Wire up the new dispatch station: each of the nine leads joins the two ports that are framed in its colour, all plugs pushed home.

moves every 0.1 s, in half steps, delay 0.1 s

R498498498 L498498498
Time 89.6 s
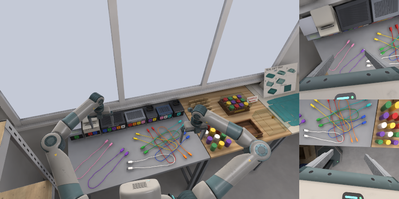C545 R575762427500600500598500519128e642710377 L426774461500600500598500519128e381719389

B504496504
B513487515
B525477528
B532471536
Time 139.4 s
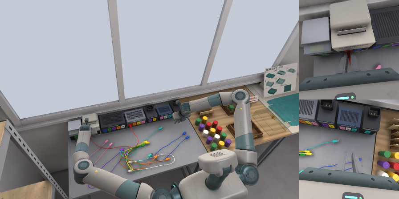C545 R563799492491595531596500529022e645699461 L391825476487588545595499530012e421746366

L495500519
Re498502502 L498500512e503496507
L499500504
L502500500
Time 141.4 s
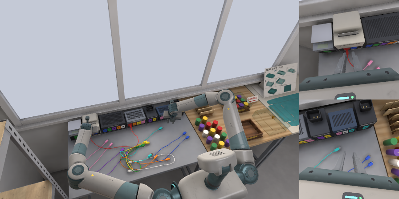C545 R550805497506595532599499483030e625701462 L398811470485587546595500530022e418739356

R432560519504592501500e355582494 L620462449
R444568517504588501500e383606499 L626468450
R457572513504582501500e399616499 L626472450
R472562508504562501500 L622474451
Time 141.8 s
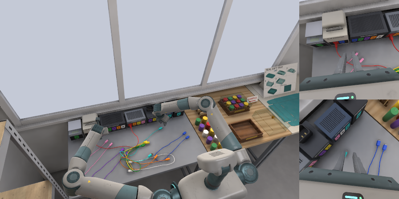C545 R537817500525594523569499427030e595720461 L422803460485587546595500531022e417735345

R483544505502538500500 L613476454
R493522503502518500500 L589480462
L561486474
L533492487
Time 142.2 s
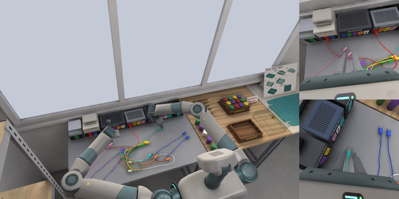C545 R534823501529594518555500416030e589727460 L437800454485587546595500531022e416733344

hold
hold
R502498498
hold
hold
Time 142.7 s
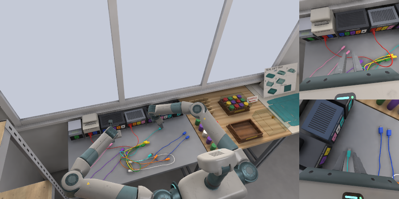C545 R534824501529594519555500416030e589728460 L439799453485588546595500530022e417733344

hold
R504498501
hold
hold
R504500499
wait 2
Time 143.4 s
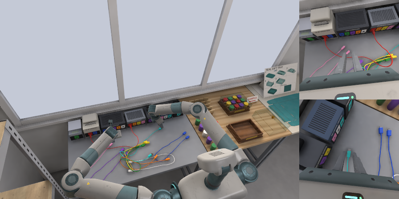C545 R534824501529594519555500416030e589728460 L440799453486588546595500530022e417733344

hold
R502504498
R501514496
R501528496
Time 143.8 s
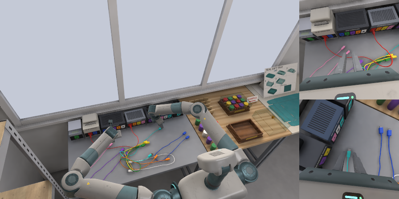C545 R535824501529594519555500416030e589728460 L440799453486588546595500530022e417733344

R500536498e491540503
R500534498e497544506 Le502494502
R500526498e499538504
R502516498e500526502
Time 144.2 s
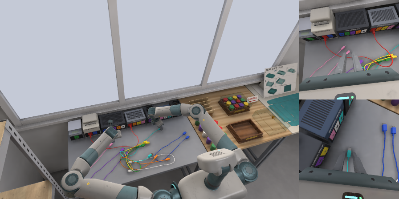C545 R534831501529594519555500416030e589733461 L439799453486588546595500530022e417733344

R504510499
hold
R502500498
hold
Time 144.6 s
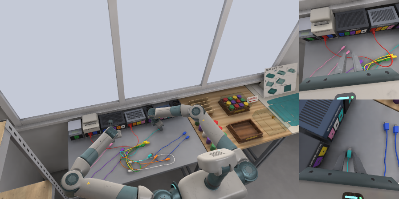C545 R534833501529594519555500416030e589736461 L439799453486588546595500530022e417732344

hold
R502498498500502500470
hold
hold
hold
